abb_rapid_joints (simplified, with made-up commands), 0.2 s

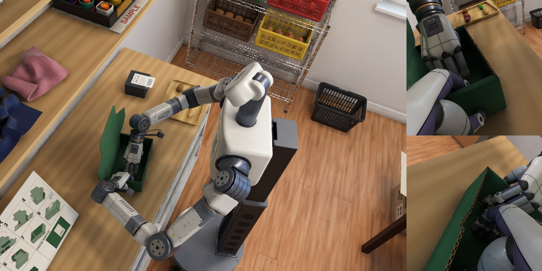R joints 30 31 -51 100 66 -67 -41, 442 -50 868, 0 1 -100, 7 100 1, 62, tips 17 7 125, 21 87 125, 6 82 125, -13 87 121, -27 89 109. L joints 37 28 -50 81 92 -79 -55, 446 68 877, -32 -11 -94, 3 99 -13, 5, tips 19 -41 121, 21 -60 124, 4 -61 123, -12 -60 121, -27 -61 109. Torso joints 795. Base. Camera 275 861 2366, -7 -61 -79, -98 -9 15
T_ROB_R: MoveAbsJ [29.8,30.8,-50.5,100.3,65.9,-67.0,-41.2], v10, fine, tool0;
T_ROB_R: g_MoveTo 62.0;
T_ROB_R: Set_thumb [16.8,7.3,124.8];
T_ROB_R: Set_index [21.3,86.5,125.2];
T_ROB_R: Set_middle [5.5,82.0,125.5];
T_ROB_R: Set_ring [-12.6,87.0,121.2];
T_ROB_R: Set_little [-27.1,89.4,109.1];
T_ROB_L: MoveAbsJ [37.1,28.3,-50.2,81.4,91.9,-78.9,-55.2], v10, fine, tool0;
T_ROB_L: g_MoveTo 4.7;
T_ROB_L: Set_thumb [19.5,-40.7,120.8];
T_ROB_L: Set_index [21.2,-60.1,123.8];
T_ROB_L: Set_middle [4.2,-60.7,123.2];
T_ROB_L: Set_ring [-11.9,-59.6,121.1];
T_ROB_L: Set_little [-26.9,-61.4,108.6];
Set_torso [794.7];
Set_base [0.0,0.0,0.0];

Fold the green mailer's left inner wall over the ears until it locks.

T_ROB_R: MoveAbsJ [34.6,26.1,-51.0,90.5,68.4,-68.1,-46.9], v200, fine, tool0;
T_ROB_R: g_MoveTo 62.2;
T_ROB_R: Set_thumb [13.9,9.2,124.9];
T_ROB_R: Set_middle [4.0,86.6,126.5];
T_ROB_R: Set_little [-27.2,89.4,109.3];
T_ROB_L: MoveAbsJ [40.5,25.6,-49.2,71.5,92.9,-80.4,-59.3], v200, fine, tool0;
T_ROB_L: g_MoveTo 0.0;
T_ROB_L: Set_thumb [17.5,-50.7,117.8];
T_ROB_L: Set_index [20.2,-50.1,121.9];
T_ROB_L: Set_middle [4.2,-55.7,123.2];
T_ROB_L: Set_ring [-11.7,-57.0,120.1];
T_ROB_L: Set_little [-27.9,-61.4,108.6];
Set_base [0.1,0.1,0.0];
